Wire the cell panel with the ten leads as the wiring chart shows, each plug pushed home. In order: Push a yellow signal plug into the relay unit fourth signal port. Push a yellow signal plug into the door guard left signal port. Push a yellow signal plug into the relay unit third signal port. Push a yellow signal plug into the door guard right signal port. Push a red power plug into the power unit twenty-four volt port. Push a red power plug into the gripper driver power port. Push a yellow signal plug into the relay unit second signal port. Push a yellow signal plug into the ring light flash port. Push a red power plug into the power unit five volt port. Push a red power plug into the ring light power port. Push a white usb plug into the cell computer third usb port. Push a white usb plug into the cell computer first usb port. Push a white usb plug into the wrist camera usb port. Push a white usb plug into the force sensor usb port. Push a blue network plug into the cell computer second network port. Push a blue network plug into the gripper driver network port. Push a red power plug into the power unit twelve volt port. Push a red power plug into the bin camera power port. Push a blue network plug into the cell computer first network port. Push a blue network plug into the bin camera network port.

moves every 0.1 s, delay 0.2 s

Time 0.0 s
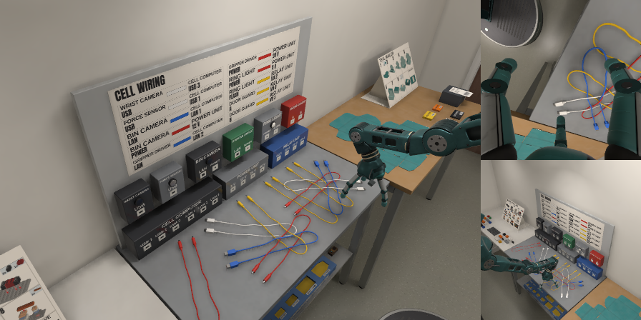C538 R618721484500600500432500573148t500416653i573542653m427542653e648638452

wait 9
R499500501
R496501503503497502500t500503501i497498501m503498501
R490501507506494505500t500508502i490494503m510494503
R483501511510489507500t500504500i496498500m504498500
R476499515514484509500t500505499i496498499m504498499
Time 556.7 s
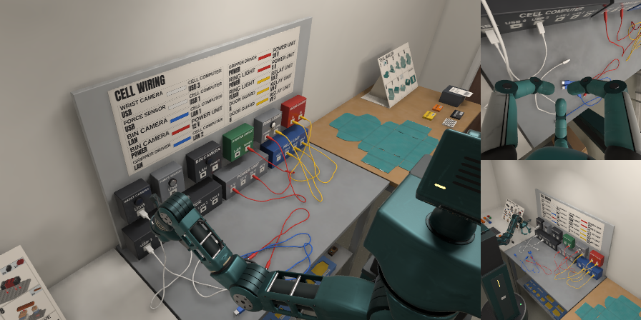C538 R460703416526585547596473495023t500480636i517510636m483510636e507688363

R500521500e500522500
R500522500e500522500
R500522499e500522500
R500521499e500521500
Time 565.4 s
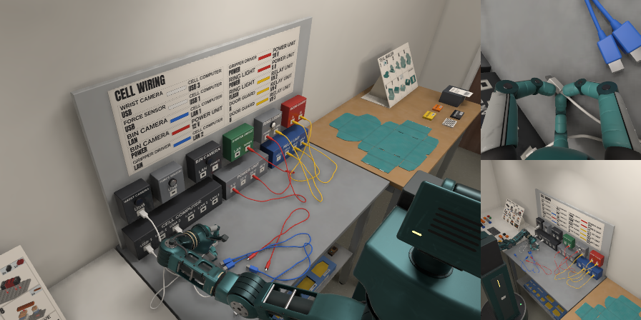C538 R476745437531585543450553431009t500483635i511506637m492505637e506703366

R500483500i491495494m508495494
R500484500t500503499m509495494
R500490500t500503499i490494493m510494493
Rt500503499i489494492m511494492
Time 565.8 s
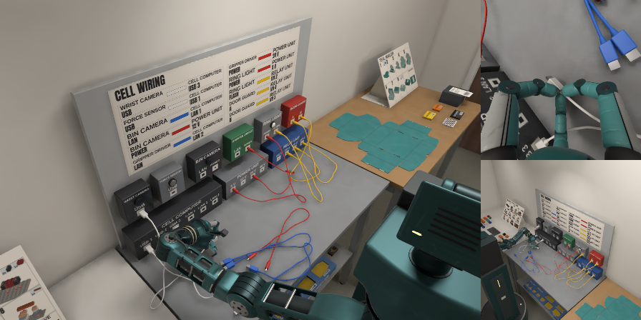C538 R476738437531585543450553431007t500485634i510506637m492505637e506703366

Rt500503499i488493492m512493491
Rt500504498i487493490m512493490
Rt500504498i486492490m513492489
R500499499t500504498i485492489m514492488
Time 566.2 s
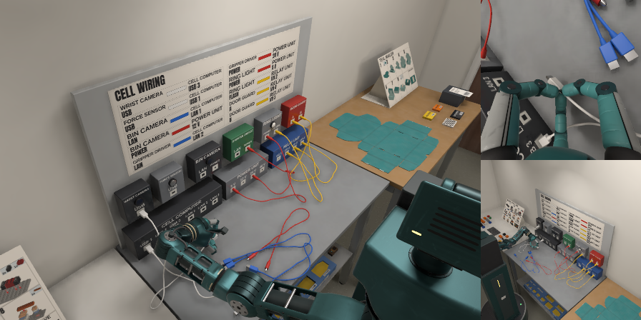C538 R476737437531585543450553431006t500487633i510506638m492505638e506702367

R500493498502497503500i485491488m515491488
R501486496505493506500t500504499i484491487m516491487
R502482495507490510500i484490486m516490486
R502480495509487512500t500502500
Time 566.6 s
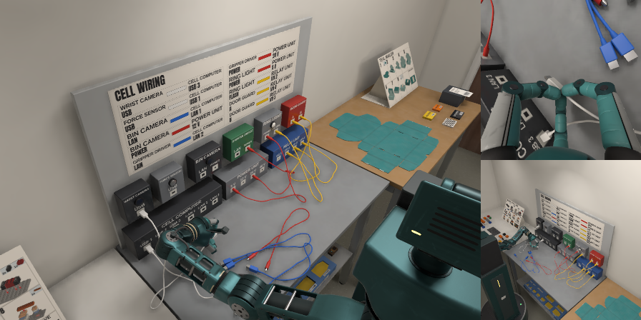C538 R476734437527585545451553431002t500491631i509505638m492505638e506705366

R502478495509485515500t500503499i482490485m518490485
R502476495509482519500i482490486
R503475495510480522500t500502500i484491487m517490486
R504474495509478525500i483490487
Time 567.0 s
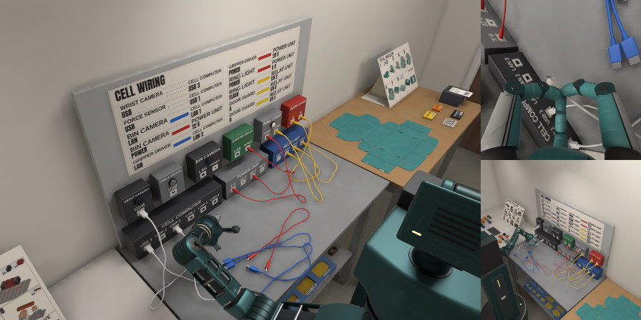C538 R476725435498581558455551427001t500492631i509505639m492505639e515721360

R503474496507476527500t500503499i482489485m519489484
R500474499504475528500t500505497i480488482m520488481
R497476502502475529500t500506496i478487480m522487479
R492479507499475529500
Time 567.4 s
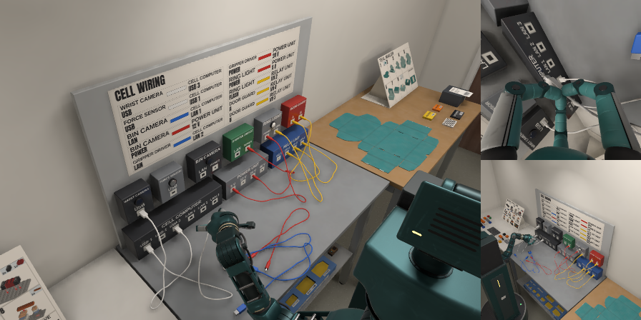C538 R475714433449565557463544418001t500493632i509505639m492504640e529734359

R488484512495474529500
R484490517492474528500
R481494522490475527500
R479497524488477524500
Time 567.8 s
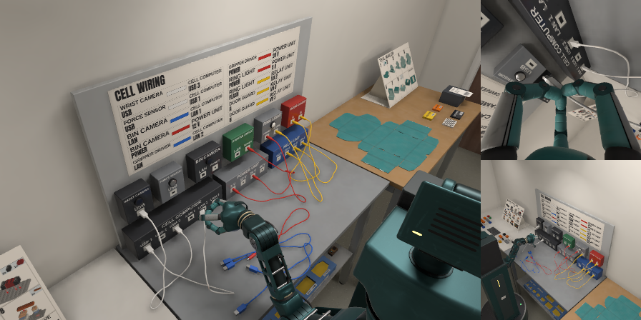C538 R470705436411536527482527405001t500493632i508505640m492504640e543737365

R479500525488479521500
R479500525489484517500
R479501525492490511500
R480502521496495505500
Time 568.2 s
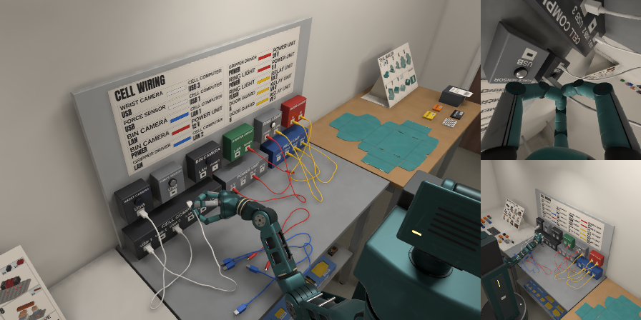C538 R460703445400505491509508401000t500493632i508505640m492504640e546731377

R485503515
R490502509
R495501504
hold
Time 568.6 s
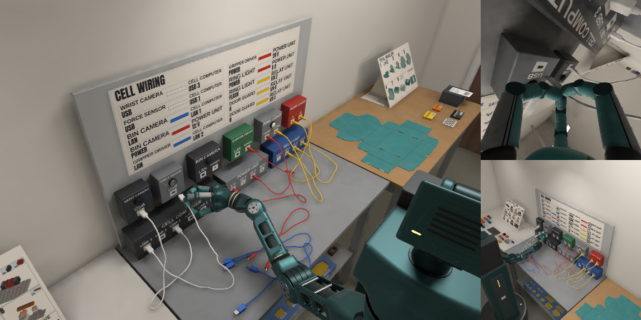C538 R453703452401497485515504401000t500493632i508505640m492505640e542721386

hold
hold
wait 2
R498500501499498499500
R496500501498495498500
